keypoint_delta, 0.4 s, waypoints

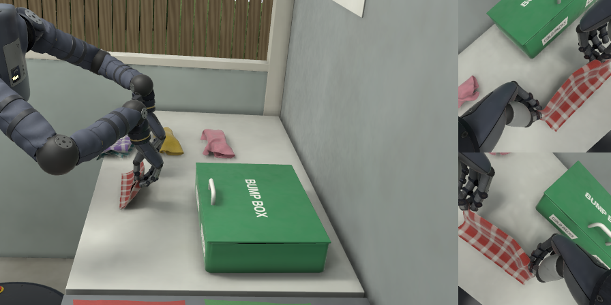R -208 748 1505, -39 92 -3, 89 39 24, 0, tips 16 41 123, 21 56 125, 4 57 125, -12 52 122, -27 54 109. L -222 748 1695, -40 91 -13, -92 -38 12, 0, tips 15 -39 125, 23 -52 126, 3 -51 125, -12 -47 122, -28 -49 110. Base. Camera 832, 3 39 92, 100 -8 0

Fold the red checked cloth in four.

R470451494546518504549510504t502514495i499491497m500497498r500500500l500500500 L468450494547519512549511512t502478491i498512495m501505497r500500500 B500500500
